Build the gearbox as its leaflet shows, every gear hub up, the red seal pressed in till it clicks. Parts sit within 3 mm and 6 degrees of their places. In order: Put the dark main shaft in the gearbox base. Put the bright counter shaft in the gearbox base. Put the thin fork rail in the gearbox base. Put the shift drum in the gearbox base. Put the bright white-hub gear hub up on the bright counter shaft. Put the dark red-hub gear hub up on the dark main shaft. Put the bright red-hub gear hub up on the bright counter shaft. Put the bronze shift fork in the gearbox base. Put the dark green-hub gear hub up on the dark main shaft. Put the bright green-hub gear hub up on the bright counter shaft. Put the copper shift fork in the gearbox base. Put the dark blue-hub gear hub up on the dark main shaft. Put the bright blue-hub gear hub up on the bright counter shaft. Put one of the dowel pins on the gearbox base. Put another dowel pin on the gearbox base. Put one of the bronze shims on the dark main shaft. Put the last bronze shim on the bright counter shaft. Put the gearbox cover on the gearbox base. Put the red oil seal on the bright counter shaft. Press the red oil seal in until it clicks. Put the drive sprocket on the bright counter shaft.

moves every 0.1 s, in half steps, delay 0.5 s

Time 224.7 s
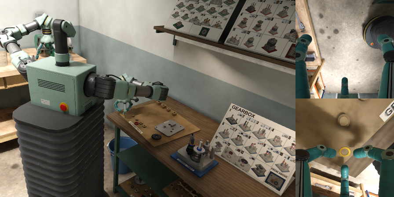C526 R475705603500600500426500432039t500472632i524514632m477513632e529641557 L335630657500600500595500468142t500582647i571459647m429459647e295593603

hold
Rt500505501i497498501m503498501
Ri496498501
Rm504498500
Rt500503500i496498500m504498500
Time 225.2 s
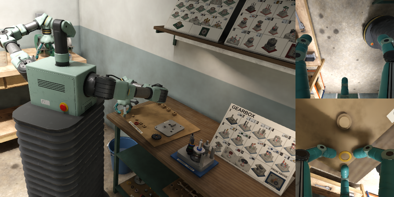C526 R475708603500600500427500432039t500472632i524514632m477513632e528643557 L335630657500600500595500468142t500582647i571459647m429459647e295593603

Ri496498500m504498500
Rt500503500m504498500
Rt500503501i497498501m504498501
Rt500503501i497498501m503498501
Rt500503501i497498501m503498501
Rt500500499i499499499m501499499
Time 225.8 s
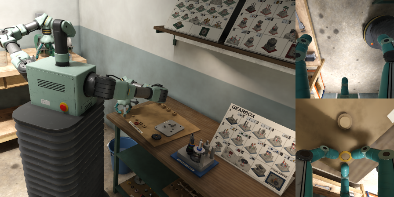C526 R475708603500600501427500432030t500477632i520512632m481511632e528643557 L335630657500600500595500468142t500582647i571459647m429459647e295593603

Rt500502498i496498497m504498497
Rm504497497
R500502496
R500498496m504498498
R500492496
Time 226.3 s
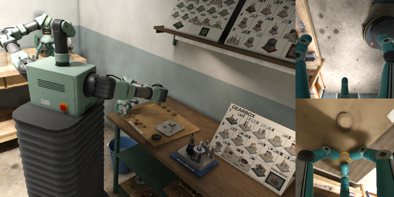C526 R475708603500600501427500432022t500481633i517510633m485509633e528643557 L335630657500600500595500468142t500582647i571459647m429459647e295593603

R502482497
R502470497
R502458497
R500456496
R501466498
R501480498
hold
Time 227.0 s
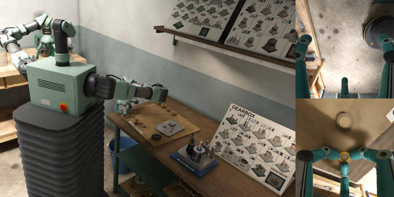C526 R475707603500600500427500432022t500480632i517509632m484509632e528643557 L335630657500600500595500468142t500582647i571459647m429459647e295593603

hold
hold
R525488482500506500500
R551480468500512500500
R584470447500520500500
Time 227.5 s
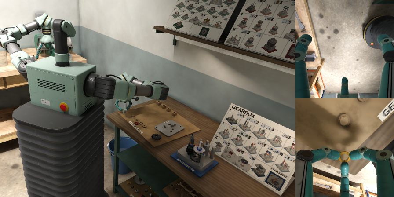C526 R475701603500600500427500432022t500480632i517509632m484509632e529639558 L335630657500600500595500468142t500582647i571459647m429459647e295593603

R604466433500524500500
R616462422500528500500
R620462418500528500500
R621462413500530500500
R619462412498530499500
R616462408498530499500
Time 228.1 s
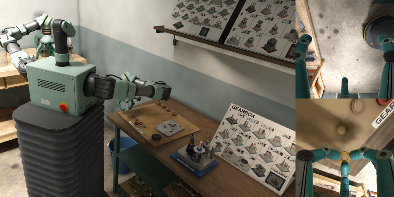C526 R480699600500600500423500436022t500480632i517509632m484509632e533637552 L335630657500600500595500468142t500582647i571459647m429459647e295593603

R613462406498528499500
R612462404500528500500
R612462401500528500500
R608460399500530500500
R606460398500530500500
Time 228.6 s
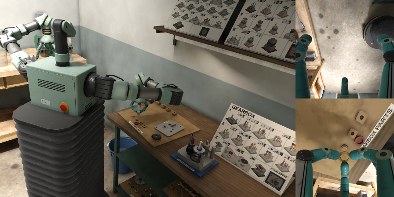C526 R500693586500600501414500449022t500480632i517509632m484509632e546631528 L335630657500600500595500468142t500582647i571459647m429459647e295593603

R605460397500530500500
R602462393498530499500
R599462391498530499500
R595462389498528499500
R595460386500528500500e465468394
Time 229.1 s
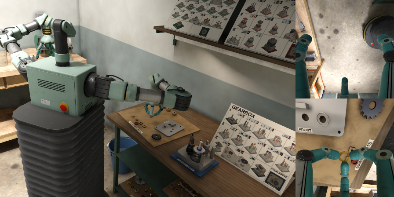C526 R524686567500600500405500468022t500480632i517509632m484509632e550623501 L335630657500600500595500468142t500582647i571459647m429459647e295593603

R593460385500528500500
R589460383500530500500
R588462382498530499500
R585462378498530499500
R584462377499530497500
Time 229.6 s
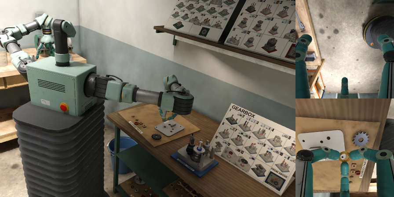C526 R543679547500600500401500487022t500480632i517509632m484509632e546614477 L335630657500600500595500468142t500582647i571459647m429459647e295593603

R580462375501530498500
R576462375501528498500
R572464378500528500500e465484454
R566470383498526499500
R555482398498524499500
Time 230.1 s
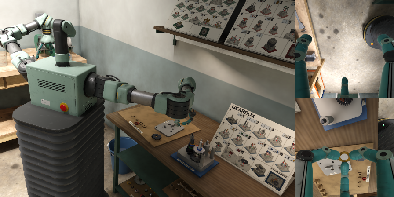C526 R561672525500600500400500506022t500480632i517509632m484509632e538609459 L335630657500600500595500468142t500582647i571459647m429459647e295593603

R543494414498520499500
R529500443
R515500467
hold
hold
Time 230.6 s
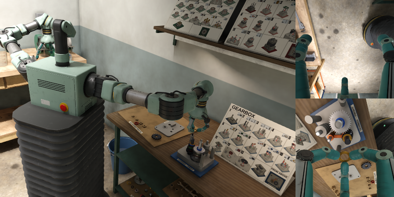C526 R576665502500600500403500525022t500480632i517509632m484509632e531604448 L335630657500600500595500468142t500582647i571459647m429459647e295593603

hold
hold
R499512497
R500528493
R500538493
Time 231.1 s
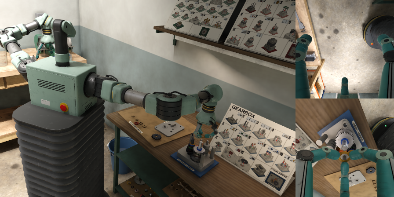C526 R581665491500600500406500533022t500480632i517509632m484509632e528603445 L335630657500600500595500468142t500582647i571459647m429459647e295593603

R500538496
R499536497503500499500
R498534499
R497542501
R497550501m505498497
R498554499e505526503
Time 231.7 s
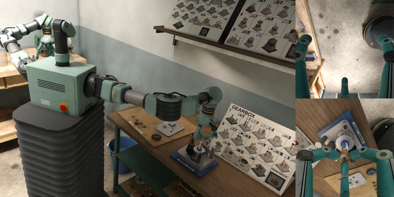C526 R582668490500600499406500533022t500480632i517509632m484509632e528604445 L335630657500600500595500468142t500582647i571459647m429459647e295593603

R498548499500500500500
R498534499
hold
hold
hold
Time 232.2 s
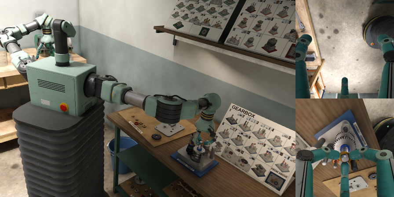C526 R582676491500600500406500533022t500480632i517509632m484509632e529607445 L335630657500600500595500468142t500582647i571459647m429459647e295593603

hold
Rt500502499i497498499m504499498
R499498497500498500500t500501500i499499500m501499500
Rt500499500i501500500m499500500
R499496497500500500500t500497500i502501500m498501500
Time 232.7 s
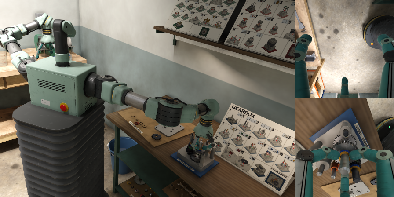C526 R582683491500600500406500533022t500480632i517510632m484509632e529610445 L335630657500600500595500468142t500582647i571459647m429459647e295593603

R498492499t500496500i503502500m497502500
R498486499t500496500i503502500m497502500
R497466498m496502500
R497446498i502501500
R498424499
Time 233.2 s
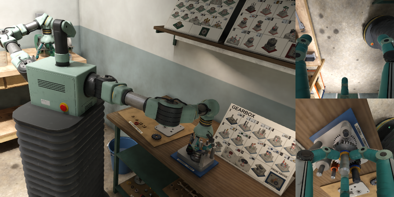C526 R582683491500600500406500533023t500480632i517509632m484509633e529610445 L335630657500600500595500468142t500582647i571459647m429459647e295593603

R498412499
R498412499e496472500
R498420499
R498444499
hold
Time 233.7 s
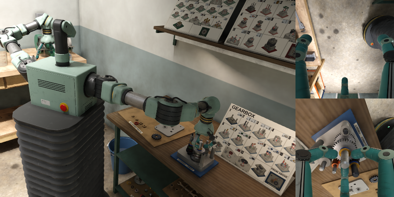C526 R582678491500600500406500533032t500476632i521512632m480512632e529609445 L335630657500600500595500468142t500582647i571459647m429459647e295593603

hold
hold
hold
R498496499
Rt500500501
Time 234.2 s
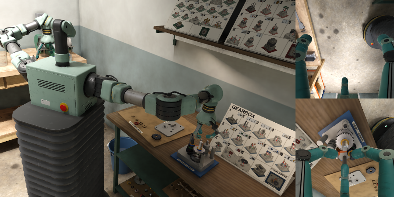C526 R582664491500600500406500533033t500475632i521512632m479512632e528603445 L335630657500600500595500468142t500582647i571459647m429459647e295593603

Rt500493506i506504506m494504506
Rt500478514i521513515m479512515
Rt500458515i534520515m466520515
Rt500457508i539522508m461523508
Rt500465500i529517501m471517501
Ri518510498m481511498
Ri508505498
hold
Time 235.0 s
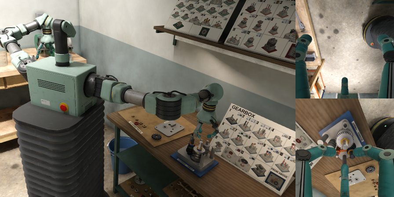C526 R582663491500600500406500533049t500467639i528516639m472516639e528603445 L335630657500600500595500468142t500582647i571459647m429459647e295593603

Rt500499500
Rt500499499m498501499
Rt500498499i496497502m504497502
Rt500498499
Rt500499499i496497502
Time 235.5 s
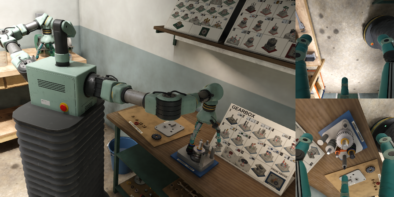C526 R582663491500600500406500533142t500419647i570540647m429541647e528603445 L335630657500600500595500468142t500582647i571459647m429459647e295593603

Rt500499500i495498502m504498502
Ri495498502m505498502
Rt500501500i495498502m505498502
Rt500499499i496497501m504497501
Ri496497501m504497501
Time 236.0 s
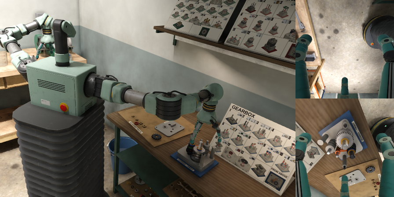C526 R582663491500600500406500533142t500417646i568539648m430540648e528603445 L335630657500600500595500468142t500582647i571459647m429459647e295593603

Rt500501500i496497501m504497501
Ri495497501m505498501
Rt500503501m505498501
Rt500503501i495498501m505497501
Ri495498501m504497501
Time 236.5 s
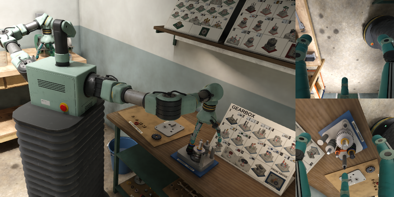C526 R582663491500600500406500533136t500417645i562536650m437537651e528603445 L335630657500600500595500468142t500582647i571459647m429459647e295593603

Rt500502501i495497501m504497501
R493498512500494500500t500502501i496497501m505497501
R483498537500484500500i496497501
R474498568500472500500t500501500i495497501m505497501
R464498597500462500500i495497501m505497501
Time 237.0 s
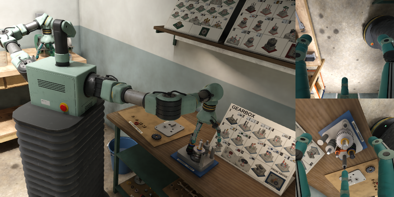C526 R582663491500600500406500533124t500419646i555532652m444533652e528603445 L335630657500600500595500468142t500582647i571459647m429459647e295593603

R458500615500454500500i495497501
R453502623500450500500t500501500i495497500m505497500e543516558
R451506627500448500500i495497500m505497500e547522567
R450510628502448501500t500502500i495497500m505497500e549528575
R450518628502448501500t500502500i495497500m505497500
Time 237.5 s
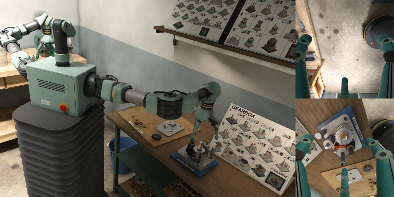C526 R580663497500600500403500525112t500421647i548528653m450529653e529603446 L335630656500600500595500468142t500582647i571459647m429459647e295593603

R452526629502446501500t500503500i495497500m505497500
R452536629500446500500t500503501i495497500m505497500
R453546628500446500500t500504501i495497500m505497500
R451556627500448500500t500504501i495497500m505497500
R451564627503448499500i495497500m505498500
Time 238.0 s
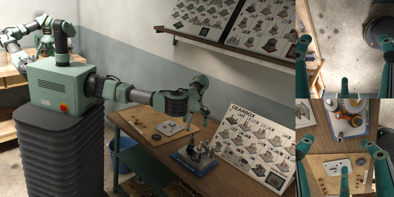C526 R571665520500600500400500493100t500423647i541524654m457525654e537605457 L335630657500600500595500468142t500582647i571459647m429459647e295593603

R453570623503450499500t500502500i495497500m505498500
R453574619503452499500i495498499m505497499
R460574604500458500500t500502499i495498499m504497499
R467570585500466500500i495497499m504497499e508540588
R477556559500476500500t500503500i496497499m504497499e504528565
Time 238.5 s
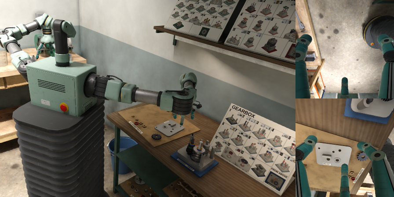C526 R563673545500600499409500459086t500429648i534520654m464521654e546612475 L335630657500600500595500468142t500582647i571459647m429459647e295593603

R487532534t500504500i496497499m504498499e501516538
Rt500504500i496497499m505498499
R496504502t500503500i496498499m505498499
Rt500504500i496498499m504497499
Ri496498499m504497499
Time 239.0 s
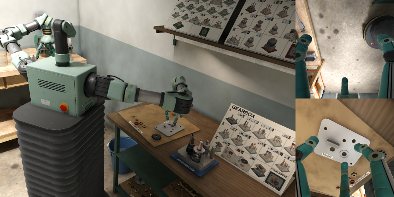C526 R556686564500600499423499436075t500431647i528516653m470517653e550623494 L335630657500600500595500468142t500582647i571459647m429459647e295593603

Ri496498499m504497499
R498510499i496498499m504498499
R498534499500498500500i496498499m504498499
R498554496i496497499m504498499
R498566496i496497498m504498498
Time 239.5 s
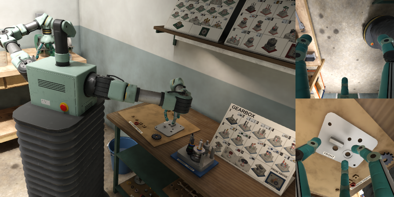C526 R554690569500600500427500432061t500437647i522512651m477513651e550625499 L335630657500600500595500468142t500582647i571459647m429459647e295593603

R498556496i496498498m504498498
Ri496498498m504498498
R499516497i496498498m503498499
Rm502499500
Ri497498499m502499500
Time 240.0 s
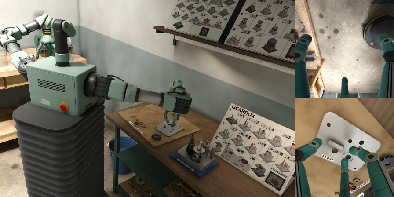C526 R554695569500600500428500431051t500439647i516509650m482510650e550626499 L335630657500600500595500468142t500582647i571459647m429459647e295593603

Rm502499500
Ri498499500m502499500
Rm502499500
Rt500508500i496498500m505497499
Rt500509499i495497499m506496499
Ri495497499m506497499
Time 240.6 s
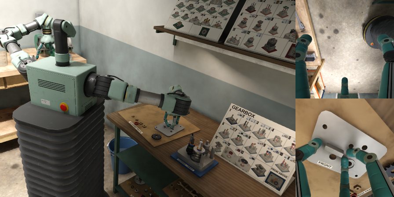C526 R554701569500600500428500431042t500439647i510506647m488507648e549628500 L335630657500600500595500468142t500582647i571459647m429459647e295593603

Rt500505500
Rt500507500i491496495m509496495
Rt500522497i476487481m524487481
Rt500536491i464480464m536480464
Rt500539488i462479458m538479458
Rt500540488i461479458m539479458
hold
